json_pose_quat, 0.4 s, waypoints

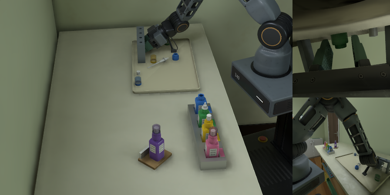R 471 -360 32, 81 -21 -55, 25 97 1, 38. Base. Camera 1086 1373 1082, -27 -76 -58, -93 36 -3
{"arm": {"position": [0.471, -0.360, 0.032], "rotation": [0.472, 0.114, 0.872, -0.057], "gripper": 0.038}, "base": [0.000, 0.000, 0.000]}

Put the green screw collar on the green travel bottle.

{"arm": {"position": [0.474, -0.360, 0.030], "rotation": [0.472, 0.115, 0.872, -0.057]}}
